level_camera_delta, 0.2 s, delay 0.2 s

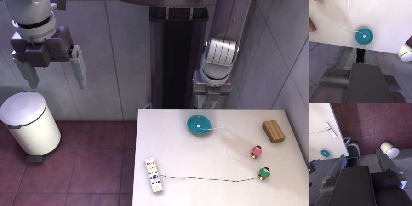R -210 401 410, 0 100 0, -100 0 1, 94. L 149 589 510, 2 99 16, -100 1 4, 25. Camera 703, 0 76 65, 100 1 0

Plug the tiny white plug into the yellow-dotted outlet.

R500500500 L487562506502501501500
